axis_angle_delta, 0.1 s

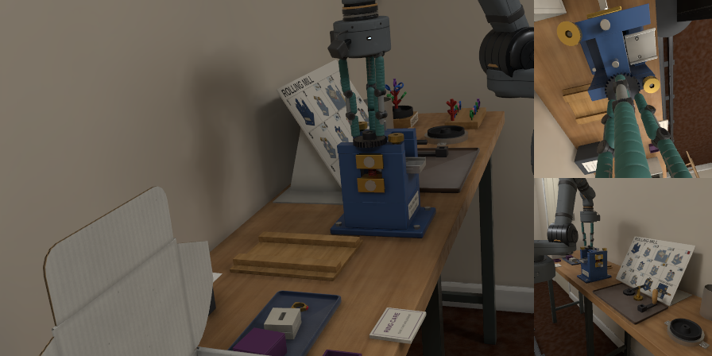R 440 157 214, 0 0 -100, -87 -49 0, 38. Base. Camera 82 1393 511, 41 -87 -28, -91 -39 -12

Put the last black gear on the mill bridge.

position: 0.1 0.0 3.2; rotation: -0.29 -0.92 0.27 0.1
